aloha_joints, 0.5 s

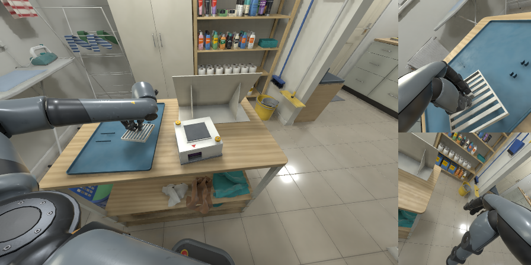R joints 7 81 52 103 -94 112 -172, 381 -418 372, 1 0 -100, 100 1 1, 96, tips 17 -13 122, 29 106 123, 6 107 125, -18 107 121. L joints 66 90 -77 120 68 -101 142, 502 423 75, 1 0 -100, 10 -99 0, 1, tips 17 -37 123, 24 -54 125, 6 -55 124, -13 -42 56. Torso joints 594. Base. Head 15 45. Camera 130 21 510, 68 18 -71, 25 -97 0
[1.146, 1.569, -1.337, 2.088, 1.184, -1.768, 2.471, 0.01, 0.017, -0.037, 0.123, 0.024, -0.054, 0.125, 0.006, -0.055, 0.124, -0.013, -0.042, 0.056, 0.123, 1.414, 0.899, 1.804, -1.644, 1.949, -3.005, 1.00, 0.017, -0.013, 0.122, 0.029, 0.106, 0.123, 0.006, 0.107, 0.125, -0.018, 0.107, 0.121, 0.594, 0.000, 0.000, 0.000, 0.254, 0.790]

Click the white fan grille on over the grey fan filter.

[1.250, 1.601, -1.306, 2.341, 1.169, -1.796, 2.371, 0.00, 0.020, -0.060, 0.113, 0.023, -0.040, 0.119, 0.006, -0.044, 0.118, -0.013, -0.042, 0.056, 0.122, 1.411, 0.900, 1.806, -1.645, 1.949, -3.005, 1.00, 0.017, -0.013, 0.122, 0.029, 0.106, 0.124, 0.006, 0.107, 0.125, -0.018, 0.107, 0.121, 0.594, 0.000, 0.000, 0.000, 0.255, 0.790]
